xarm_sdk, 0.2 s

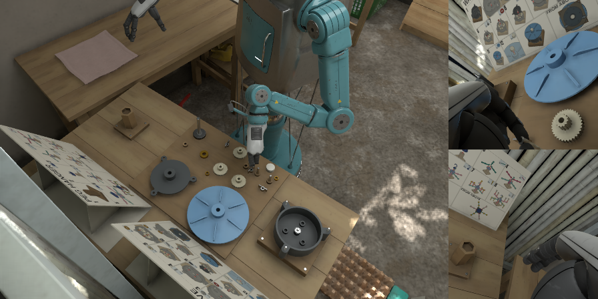R 476 -159 311, 0 0 -100, 100 0 0, 96, tips 15 -12 123, 21 106 124, 4 106 125. L 340 345 85, 3 5 -100, -45 -89 -5, 0, tips 18 -35 106, 19 -54 108, 6 -44 66. Camera 709 822 973, -28 -51 -81, -88 48 1
right.set_servo_cartesian([475.6, -158.7, 310.9, 180.0, 0.0, 90.0])
right.set_gripper_position(850)
right.move_thumb(15.0, -12.0, 123.1)
right.move_index(21.2, 105.6, 124.3)
right.move_middle(4.0, 106.3, 125.3)
left.set_servo_cartesian([340.3, 344.6, 85.4, -177.0, -0.1, -26.7])
left.set_gripper_position(0)
left.move_thumb(17.7, -34.7, 106.1)
left.move_index(18.8, -53.6, 107.9)
left.move_middle(6.4, -44.3, 66.2)

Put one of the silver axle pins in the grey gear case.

right.set_servo_cartesian([475.5, -158.5, 310.7, 180.0, 0.0, 89.9])
left.set_servo_cartesian([344.4, 393.3, 106.2, -177.0, -0.1, -28.7])
left.move_thumb(17.9, -37.3, 105.0)
left.move_index(19.7, -51.2, 106.7)
left.move_middle(6.4, -43.8, 66.5)
